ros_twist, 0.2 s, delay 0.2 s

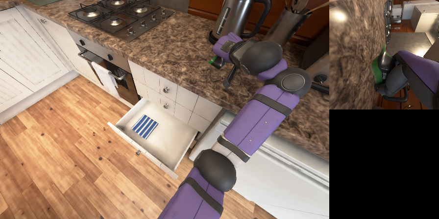R 762 104 582, 78 -8 -63, 22 97 15, 42, tips 16 13 123, 21 67 123, 4 71 122, -13 67 119, -28 66 108. Base. Head 36 58. Camera 256 41 880, 43 31 -85, 59 -81 0

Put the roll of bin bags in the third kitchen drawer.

twist: {linear: {x: 0.000, y: 0.000, z: 0.000}, angular: {x: 0.00, y: 0.00, z: 0.00}}
gripper: {position: 0.026}
thumb: {thumb_x: 0.000, thumb_y: 0.000, thumb_z: 0.000}
index: {index_x: 0.000, index_y: 0.000, index_z: 0.000}
middle: {middle_x: 0.000, middle_y: 0.000, middle_z: 0.000}
ring: {ring_x: 0.000, ring_y: 0.000, ring_z: 0.000}
little: {little_x: 0.000, little_y: 0.000, little_z: 0.000}
cmd_vel: {linear: {x: 0.000, y: 0.000}, angular: {z: 0.00}}
head: {pan: 0.00, tilt: 0.00}
